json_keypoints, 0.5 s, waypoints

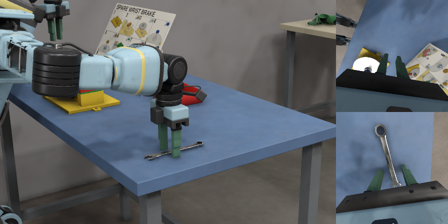R 365 -534 12, 0 0 -100, -3 -100 0, 50. L 388 252 182, 1 1 -100, 91 40 1, 22. Base. Camera -326 -1636 533, 50 81 -31, 84 -54 -2
{"right": {"points": [365.8, -533.8, 132.1, 366.6, -499.1, 12.0, 364.3, -569.1, 12.3]}, "left": {"points": [386.6, 250.6, 301.7, 407.1, 260.5, 182.0, 368.3, 243.4, 181.5]}, "base": [0.0, 0.0, 0.000]}

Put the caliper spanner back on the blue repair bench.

{"right": {"points": [365.3, -533.2, 198.3, 365.8, -498.5, 78.2, 363.5, -568.6, 78.4]}, "left": {"points": [386.7, 250.7, 301.7, 407.2, 260.6, 182.0, 368.4, 243.5, 181.5]}}
